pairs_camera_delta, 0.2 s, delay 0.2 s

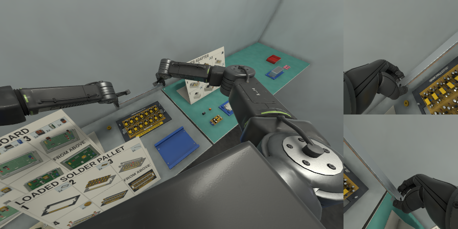R -55 -195 721, 20 41 89, -57 -69 45, 12, tips 14 27 104, 21 52 105, 6 52 105, -9 36 47, -18 35 43. L -298 -57 624, -2 55 84, 57 69 -44, 12, tips 12 -27 104, 20 -51 105, 4 -51 105, -9 -36 47, -18 -35 43. Base. Camera 1499, 0 -56 -83

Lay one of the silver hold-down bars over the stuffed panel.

R: position x=-33 y=+83 z=+78 rotation rx=+0.2 ry=+0.3 rz=+0.3 grip=-12 thumb thumb_x=+4 thumb_y=+28 thumb_z=-13 index index_x=-3 index_y=-14 index_z=-6 middle middle_x=-2 middle_y=-13 middle_z=-6 ring ring_x=+0 ring_y=+0 ring_z=+0 little little_x=+0 little_y=+0 little_z=+0 | L: position x=-34 y=+83 z=+80 rotation rx=-0.1 ry=+0.2 rz=+0.3 grip=-11 thumb thumb_x=+4 thumb_y=-27 thumb_z=-12 index index_x=-3 index_y=+15 index_z=-6 middle middle_x=+1 middle_y=+15 middle_z=-8 ring ring_x=+0 ring_y=+1 ring_z=+0 little little_x=+0 little_y=+0 little_z=+0 | base forward=+0 left=+0 turn_left=+0.0
